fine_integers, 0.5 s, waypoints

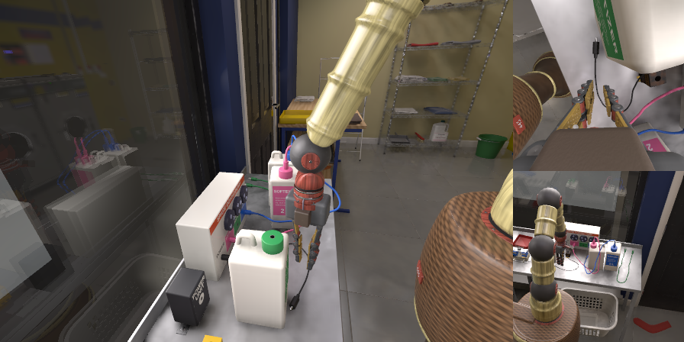R 476 122 75, -1 0 -100, 100 -5 -1, 20. Camera 383 574 539, 39 -81 -44, -91 -41 -5
47590,12161,7527,-22696,-21619,12,2025

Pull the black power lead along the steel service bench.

46684,12104,1473,-22521,-21917,17,2025
